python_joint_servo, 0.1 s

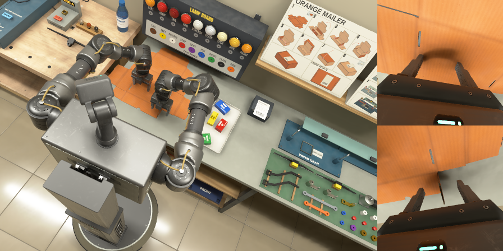R joints 94 -4 -127 86 -53 7 2, 500 -22 43, 0 0 -100, -3 -100 0, 80. L joints 85 7 -120 60 -61 10 -35, 612 149 15, 0 0 -100, -3 -100 0, 80. Torso joints 765. Base. Camera -244 -242 1369, 48 3 -88, 38 -91 18
right.servo_j([1.648, -0.070, -2.214, 1.494, -0.925, 0.128, 0.039])
right.gripper.move(0.080)
left.servo_j([1.488, 0.128, -2.093, 1.046, -1.060, 0.182, -0.615])
left.gripper.move(0.080)
torso.move(0.765)
base.move(0.000, 0.000, 0.000)

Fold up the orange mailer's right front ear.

right.servo_j([1.647, -0.072, -2.215, 1.487, -0.925, 0.130, 0.037])
right.gripper.move(0.041)
left.servo_j([1.476, 0.122, -2.099, 1.028, -1.053, 0.185, -0.621])
base.move(0.000, 0.000, 0.001)
